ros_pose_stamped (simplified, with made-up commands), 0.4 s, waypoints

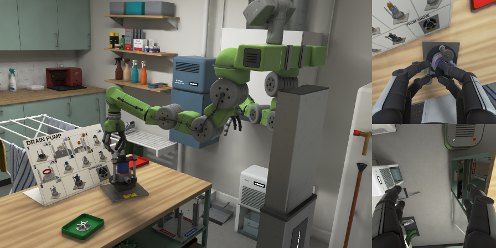R 465 -394 209, 0 0 -100, 0 100 0, 126, tips 18 -74 147, 18 74 147, -18 74 147, -18 -74 147. L 627 314 209, 0 0 -100, -27 -96 0, 14, tips 18 15 147, 18 -15 147, -18 -15 147, -18 17 147. Base. Camera -619 1205 759, 65 -72 -26, -73 -68 5
right_pose: {position: {x: 0.4654, y: -0.3936, z: 0.2094}, orientation: {x: 0.000, y: -1.000, z: -0.001, w: 0.001}}
right_gripper: {position: 0.1261}
right_thumb: {thumb_x: 0.0184, thumb_y: -0.0738, thumb_z: 0.1467}
right_index: {index_x: 0.0184, index_y: 0.0736, index_z: 0.1467}
right_middle: {middle_x: -0.0184, middle_y: 0.0736, middle_z: 0.1467}
right_ring: {ring_x: -0.0184, ring_y: -0.0736, ring_z: 0.1467}
left_pose: {position: {x: 0.6273, y: 0.3142, z: 0.2085}, orientation: {x: -0.991, y: 0.137, z: -0.001, w: 0.001}}
left_gripper: {position: 0.0143}
left_thumb: {thumb_x: 0.0183, thumb_y: 0.0149, thumb_z: 0.1466}
left_index: {index_x: 0.0184, index_y: -0.0154, index_z: 0.1471}
left_middle: {middle_x: -0.0184, middle_y: -0.0154, middle_z: 0.1468}
left_ring: {ring_x: -0.0184, ring_y: 0.0166, ring_z: 0.1468}
base: {forward: 0.0000, left: 0.0000, turn_left: 0.000}

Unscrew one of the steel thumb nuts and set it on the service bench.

right_pose: {position: {x: 0.4652, y: -0.3934, z: 0.2097}, orientation: {x: 0.000, y: -1.000, z: -0.001, w: 0.001}}
left_pose: {position: {x: 0.6416, y: 0.2844, z: 0.2152}, orientation: {x: -1.000, y: 0.027, z: 0.000, w: 0.001}}
left_thumb: {thumb_x: 0.0184, thumb_y: 0.0149, thumb_z: 0.1468}
left_index: {index_x: 0.0184, index_y: -0.0153, index_z: 0.1471}
left_middle: {middle_x: -0.0184, middle_y: -0.0154, middle_z: 0.1462}
left_ring: {ring_x: -0.0184, ring_y: 0.0155, ring_z: 0.1466}
base: {forward: -0.0001, left: 0.0000, turn_left: 0.000}
